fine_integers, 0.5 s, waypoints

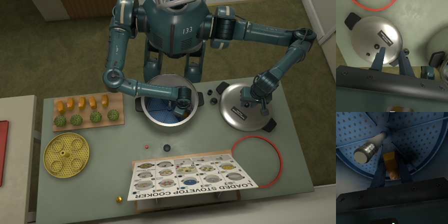R 366 82 834, 1 0 -100, -96 28 -1, 30. L 359 361 1020, 0 -1 -100, 1 -100 1, 32. Base. Camera 777 60 1962, -34 -4 -94, -13 99 1
36650,8196,83448,-18897,25078,-115,2980,35935,36055,102024,31345,137,14,3162,0,0,0

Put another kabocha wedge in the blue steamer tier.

36669,8184,83442,-18890,25083,-114,4480,35930,36053,102023,31374,16,25,3162,-14,-30,6
